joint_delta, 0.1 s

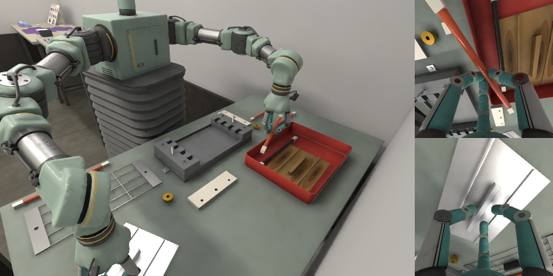R joints 88 55 -104 53 -108 91 -42, 548 -547 29, 0 0 -100, -98 -21 0, 33, tips 0 -25 147, 21 12 146, -21 12 147. L joints 91 9 -96 51 -118 104 14, 640 83 92, 0 0 -100, 100 10 0, 5, tips 0 18 146, 5 -4 145, -6 -4 145. Torso joints 341. Base. Camera 809 -618 525, -44 69 -58, 83 56 3

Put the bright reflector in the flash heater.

R487497504493505489501501t500500500i500500500m499500500 L500500500501500500501497t500483492i483512487m516510489 B500500500
